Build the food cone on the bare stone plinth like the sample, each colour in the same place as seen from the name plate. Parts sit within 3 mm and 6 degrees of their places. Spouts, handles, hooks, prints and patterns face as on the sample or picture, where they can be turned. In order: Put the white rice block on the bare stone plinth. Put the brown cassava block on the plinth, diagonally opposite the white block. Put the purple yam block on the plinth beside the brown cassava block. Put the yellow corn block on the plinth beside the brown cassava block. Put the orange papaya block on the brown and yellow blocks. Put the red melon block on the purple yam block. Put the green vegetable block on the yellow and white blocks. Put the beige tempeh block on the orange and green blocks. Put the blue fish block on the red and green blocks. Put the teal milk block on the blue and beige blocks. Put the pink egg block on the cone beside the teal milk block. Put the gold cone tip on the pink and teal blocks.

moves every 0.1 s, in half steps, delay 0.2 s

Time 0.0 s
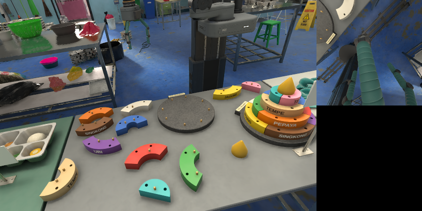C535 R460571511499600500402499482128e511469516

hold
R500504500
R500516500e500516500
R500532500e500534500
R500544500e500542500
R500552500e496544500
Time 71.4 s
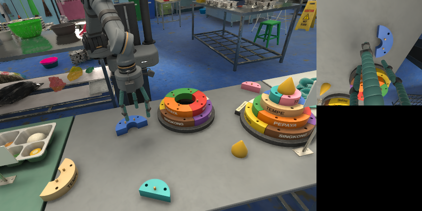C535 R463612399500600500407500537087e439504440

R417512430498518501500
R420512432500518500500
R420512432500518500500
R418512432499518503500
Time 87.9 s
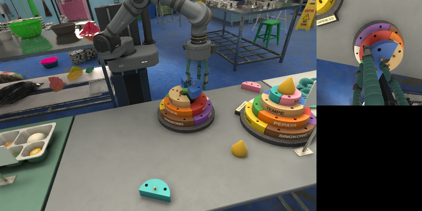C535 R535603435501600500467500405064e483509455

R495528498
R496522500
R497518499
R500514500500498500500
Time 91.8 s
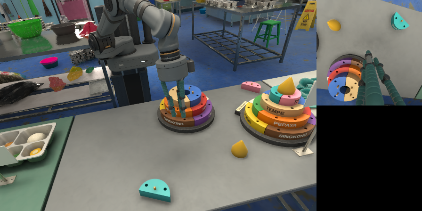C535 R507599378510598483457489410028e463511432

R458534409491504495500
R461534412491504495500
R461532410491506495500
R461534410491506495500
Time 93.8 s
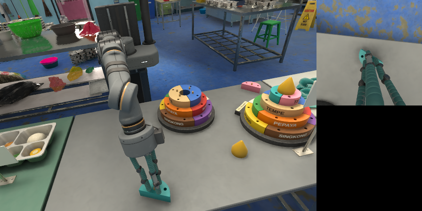C535 R483627326517594470448482416028e454547404

R502506499
R500506500
R501506502500500500473
R503506501
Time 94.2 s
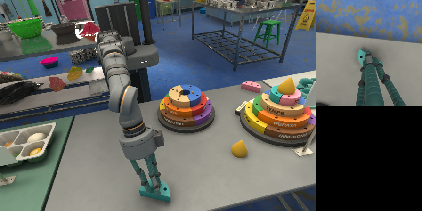C535 R482629326517594470448482416024e454548404

hold
hold
R499492498
R500480500502498499500
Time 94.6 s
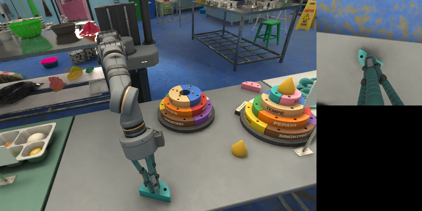C535 R482630327517594470448482416011e454548404

R504462509500496500500
R509448522500494500500e489456520
R513440542500492500500
R518442560502490499500
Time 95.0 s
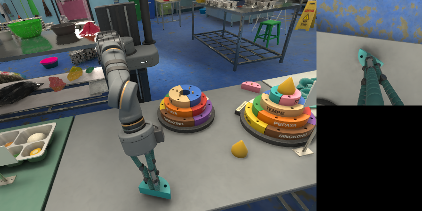C535 R483624328517594470450482415011e454545405

R525448576503490501500
R530454587503490501500
R531456591503488501500
R529458592504488498500
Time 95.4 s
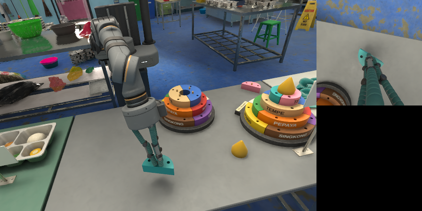C535 R488612342519594471456482412011e451531413

R529458592504488498500
R531458591503488501500
R532458593503488501500
R532460593503488501500
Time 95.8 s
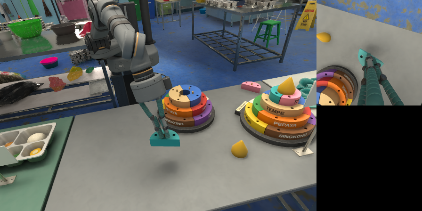C535 R494603362522594473464482409011e449517427

R532464593503488501500e498464557
R533470595503488501500e498468557
R533476595502488499500e495468556
R534482598502488499500e501472554
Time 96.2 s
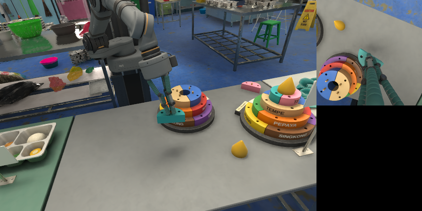C535 R501594382524594475472482406011e448506441

R533484597502490499500e500478552
R533484597502490499500
R533486597502488499500
R533486597500488500500
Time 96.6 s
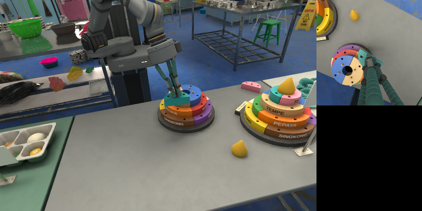C535 R509590403526594477480482404011e448500454

R533490595501488502500
R530494587503490501500
R525502570502492499500
R517512551500492500500
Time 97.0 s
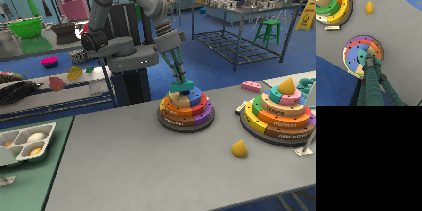C535 R516587425528594479488482402011e448496464

R509516531
R504514514
R501510502502500499500
R500504500
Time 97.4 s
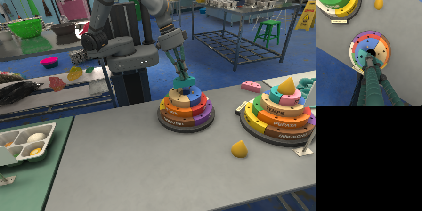C535 R520590434529594481492482402011e449495469

hold
R500500500
hold
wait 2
R502508504
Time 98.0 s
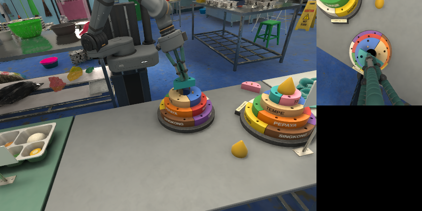C535 R520591434529594481492483402011e450496469

R502518506
R500518504
R499514503
R500514500
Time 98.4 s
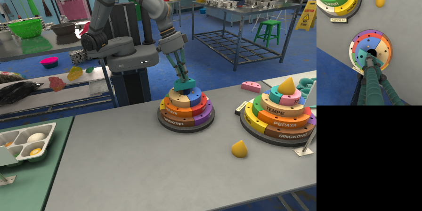C535 R520594435529594481492483402011e451496469

R500514500
R500512500
R500508500
hold
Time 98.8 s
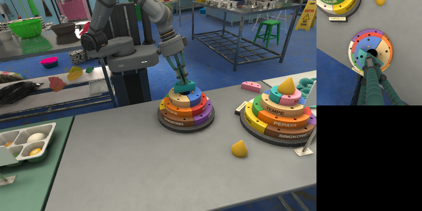C535 R520597435529594481492483402011e452497468

hold
R499502498499500503511
hold
R500502500500500500500
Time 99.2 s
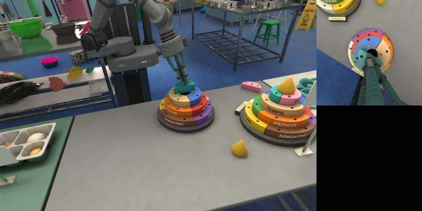C535 R520597435529594481492483402011e452498468

hold
hold
hold
R500494500501496502500
R501484502500492504500
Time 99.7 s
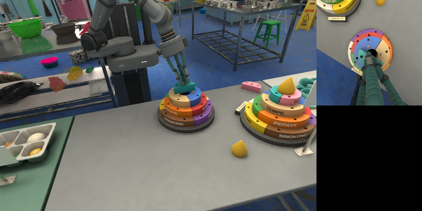C535 R520597435529594481493482402021e452498468

R506470508497480508500
R510464518494466511500
R516468528494452516500
R522480537493444520500
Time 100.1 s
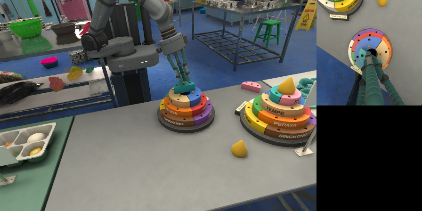C535 R520594436527595482501481402022e452496468

R526492541494438522500
R527502545496436521500
R527516543498434520500e549518499
R523526540499434518500
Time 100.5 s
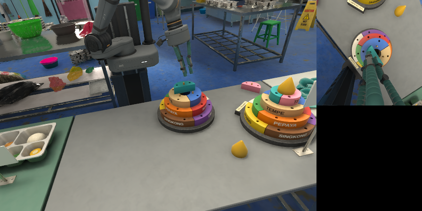C535 R525589443520597487542479412022e458494468

R520534537501436517500
R521540535502434516500
R520546533504436514500
R517546530505440511500
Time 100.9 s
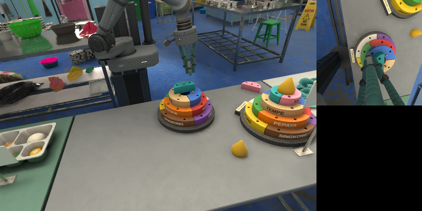C535 R530594452510599493582488444022e469498467

R513544527504450509500
R510540520503464507500
R506532510502480504500
R502524504500490500500
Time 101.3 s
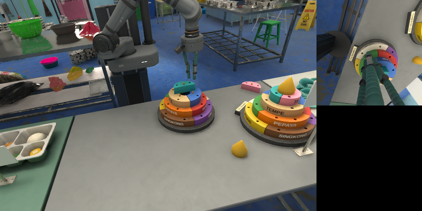C535 R534604459502600499599498485022e481503467

hold
R498504501
hold
R500500500
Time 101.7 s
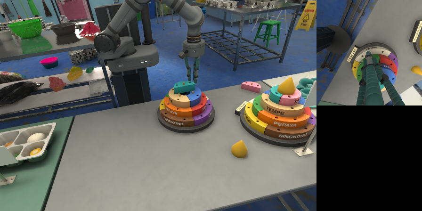C535 R534609461500600500600500496022e484506467

B500501500
B500506500
B500515500
B500526500
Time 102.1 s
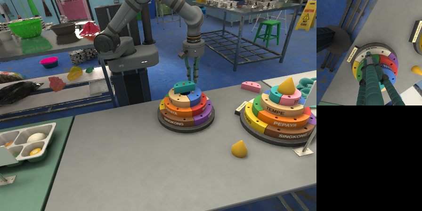C535 R535609461500600500600500495022e484506467

B500536500
B500545500
B499553500
B499558500
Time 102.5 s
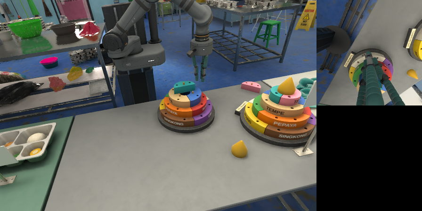C535 R547609463501600500600499495022e494506469

B500562500
B500565500
B500567500
B500565500
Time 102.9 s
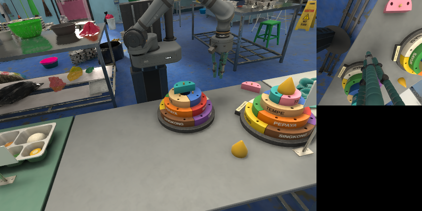C535 R573609468500600500600499495022e519506474

B500562500
B500558500
B500551500
B500544500
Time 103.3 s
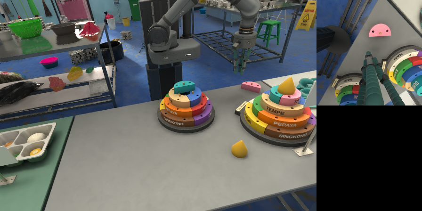C535 R601609473500600500600500495022e547506479

B500535500
R497498499502500499500 B500526500
B500516500
hold
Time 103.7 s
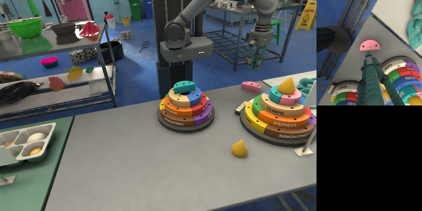C535 R619609476500600500600500495022e567506483

hold
R496500500 B500500500
R498508501
R500518500
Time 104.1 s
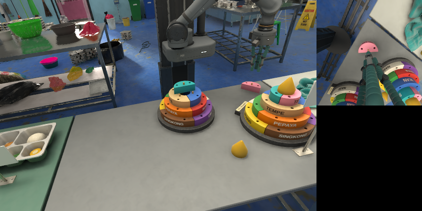C535 R621609476500600500600500495022e571506483

R496532500
R493544499
R494548500
R496546500
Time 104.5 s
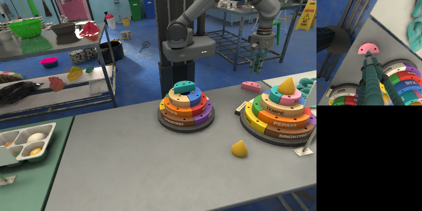C535 R621614476500600500600500495022e572508483

R497534499497500499500
R498520501
R498508501
R500504500
